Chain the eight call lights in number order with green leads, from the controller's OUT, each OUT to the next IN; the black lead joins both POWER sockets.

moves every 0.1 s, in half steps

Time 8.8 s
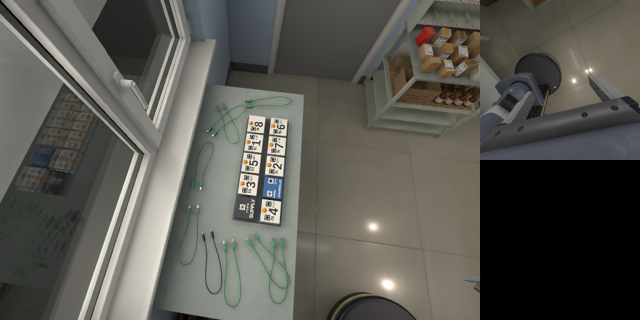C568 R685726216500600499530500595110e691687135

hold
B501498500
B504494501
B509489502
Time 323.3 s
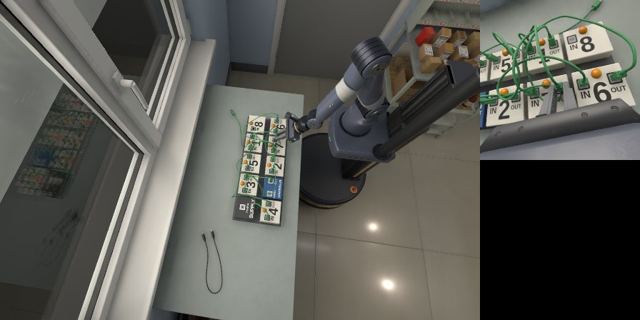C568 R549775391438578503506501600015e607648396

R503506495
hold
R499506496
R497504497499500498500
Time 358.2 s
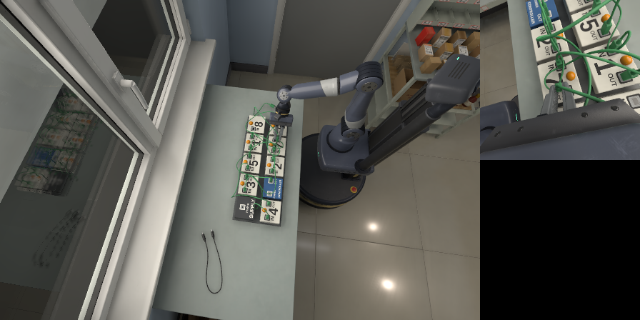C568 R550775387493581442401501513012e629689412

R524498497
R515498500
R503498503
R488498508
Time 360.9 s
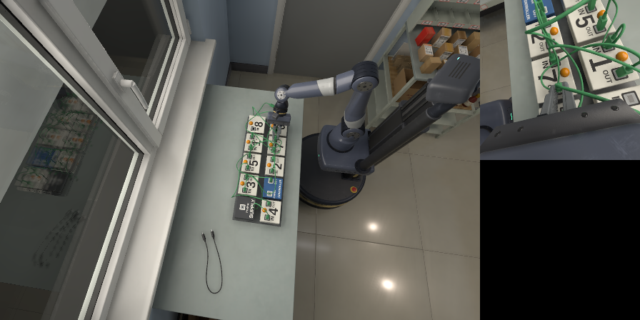C568 R547778390492580441401500512012e624690413

R502526499502500499500
R502526499
hold
hold
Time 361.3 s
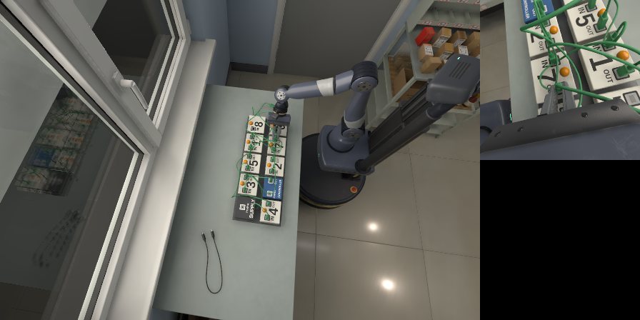C568 R547779390492580441401500512012e624690414

R502516499
R502508499
R502502499
R502494499
R502490499
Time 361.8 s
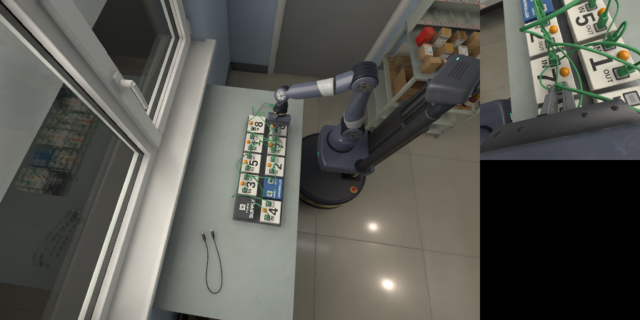C568 R547779390493581442401500513012e625690413

hold
R502488499
hold
hold
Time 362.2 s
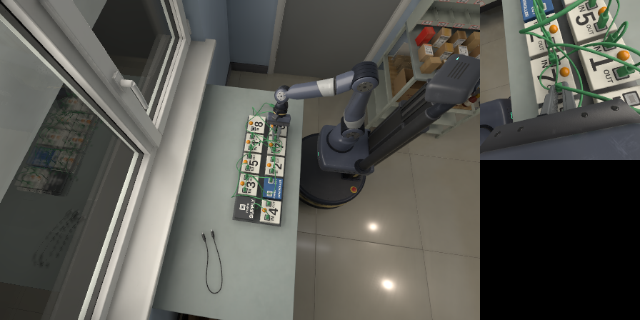C568 R547779390493582443401500512012e625690413

hold
R502500499
R502510499
R502516499
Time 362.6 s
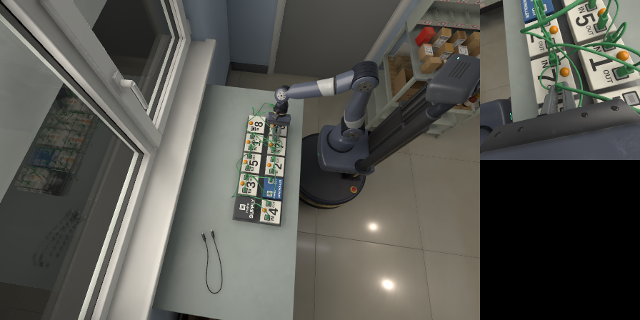C568 R547779390492581442401499513012e625690413

R502520499
hold
R502516499
R502512499
R502506499501500498520
R502502499
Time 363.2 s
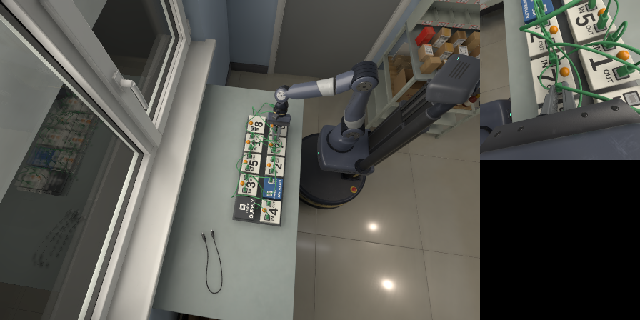C568 R547779390493581441401500513014e624690413

hold
R500496500
R501496502
R502488508
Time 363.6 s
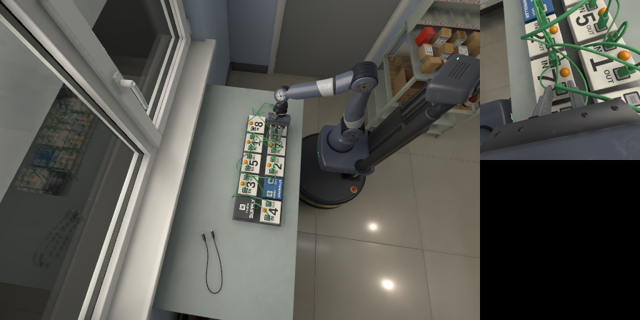C568 R547779390493581442401500512032e624690413

R503478516
R504456528
R506434540
R508412546
